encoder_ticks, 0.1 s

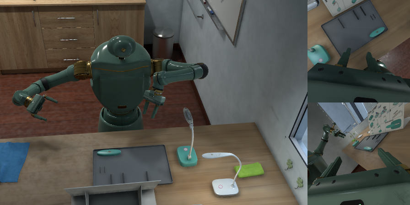R joints -17 50 57 108 -64 94 -72, 405 -424 193, 52 85 -7, 77 -50 -40, 110. L joints 135 46 -93 115 -105 84 2, 547 119 244, 36 -34 -87, -70 -71 -2, 47. Torso joints 148. Base. Camera 1945 -119 1494, -76 14 -63, 15 99 5
1856,2621,2697,3277,1315,3112,1229,110,3585,2574,996,3355,859,3003,2071,47,148,0,0,2048

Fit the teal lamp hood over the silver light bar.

1856,2621,2696,3277,1315,3112,1229,110,3525,2509,1008,3318,879,2944,2000,47,148,0,0,2048
